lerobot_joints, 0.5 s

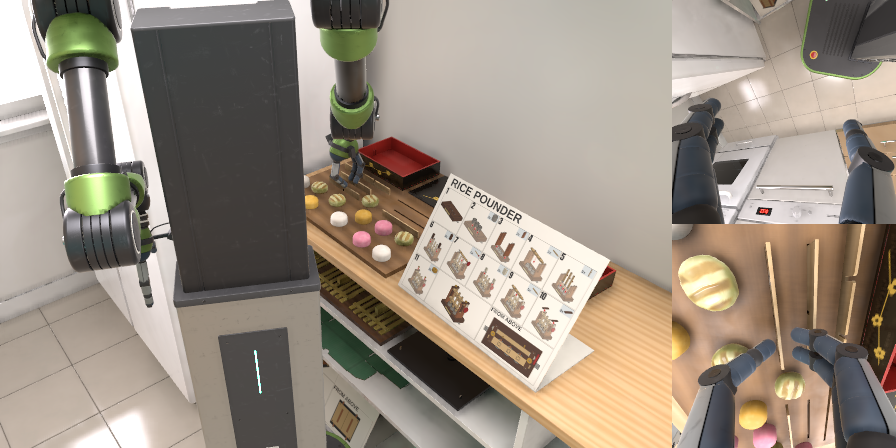R joints 13 26 52 23 -99 48, 580 -308 59, 8 -14 -99, 47 -87 16, 16, tips 0 -17 145, 12 16 146, -12 16 146. L joints 3 -49 131 0 -108 0, 146 224 123, 25 1 -97, -97 -5 -25, 126, tips 0 75 145, 12 -74 147, -12 -74 147. Torso joints 837. Base. Camera -1011 -32 987, 82 -12 -56, -16 -99 -2
{"right_j1.pos": 12.8, "right_j2.pos": 26.3, "right_j3.pos": 51.7, "right_j4.pos": 23.0, "right_j5.pos": -98.5, "right_j6.pos": 47.9, "right_grip.pos": 13, "right_thumb_x.pos": 0.0, "right_thumb_y.pos": -17.4, "right_thumb_z.pos": 145.2, "right_index_x.pos": 11.5, "right_index_y.pos": 15.7, "right_index_z.pos": 146.5, "right_middle_x.pos": -11.5, "right_middle_y.pos": 15.8, "right_middle_z.pos": 146.3, "left_j1.pos": 3.3, "left_j2.pos": -48.5, "left_j3.pos": 130.6, "left_j4.pos": -0.1, "left_j5.pos": -107.7, "left_j6.pos": -0.3, "left_grip.pos": 100, "left_thumb_x.pos": 0.0, "left_thumb_y.pos": 75.2, "left_thumb_z.pos": 145.4, "left_index_x.pos": 11.5, "left_index_y.pos": -74.1, "left_index_z.pos": 146.5, "left_middle_x.pos": -11.5, "left_middle_y.pos": -74.1, "left_middle_z.pos": 146.5, "t1.pos": 836.8, "forward.pos": 0.0, "left.pos": 0.0, "turn_left.pos": 0.0}

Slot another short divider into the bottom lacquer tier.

{"right_j1.pos": 13.0, "right_j2.pos": 27.2, "right_j3.pos": 47.8, "right_j4.pos": 23.1, "right_j5.pos": -96.2, "right_j6.pos": 46.6, "right_grip.pos": 13, "right_thumb_x.pos": 0.0, "right_thumb_y.pos": -17.5, "right_thumb_z.pos": 145.1, "right_index_x.pos": 11.5, "right_index_y.pos": 15.8, "right_index_z.pos": 146.4, "right_middle_x.pos": -11.5, "right_middle_y.pos": 15.9, "right_middle_z.pos": 146.2, "left_j1.pos": 3.2, "left_j2.pos": -48.5, "left_j3.pos": 130.6, "left_j4.pos": -0.1, "left_j5.pos": -107.7, "left_j6.pos": -0.2, "left_grip.pos": 100, "left_thumb_x.pos": 0.0, "left_thumb_y.pos": 75.2, "left_thumb_z.pos": 145.4, "left_index_x.pos": 11.5, "left_index_y.pos": -74.1, "left_index_z.pos": 146.5, "left_middle_x.pos": -11.5, "left_middle_y.pos": -74.1, "left_middle_z.pos": 146.5, "t1.pos": 836.8, "forward.pos": 0.1, "left.pos": 0.0, "turn_left.pos": 0.0}
